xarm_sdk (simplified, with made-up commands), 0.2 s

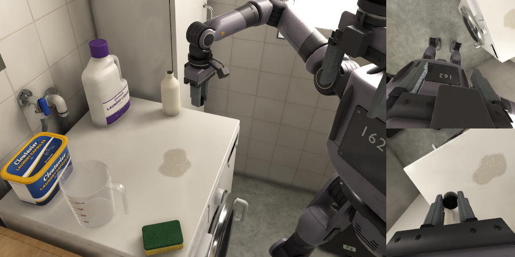R 332 -487 1008, 0 0 -100, 87 49 0, 29. L 276 -46 1289, 0 0 -100, 0 -100 0, 94. Camera 701 241 1589, -33 -69 -65, -90 43 0
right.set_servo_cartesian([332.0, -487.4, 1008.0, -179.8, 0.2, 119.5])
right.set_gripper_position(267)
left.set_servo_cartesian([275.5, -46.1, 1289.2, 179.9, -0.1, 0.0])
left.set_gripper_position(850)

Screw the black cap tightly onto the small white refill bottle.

right.set_servo_cartesian([335.6, -510.1, 1052.0, -179.7, 0.1, 119.5])
right.set_gripper_position(177)
left.set_servo_cartesian([275.6, -46.1, 1289.2, 179.9, -0.1, 0.0])
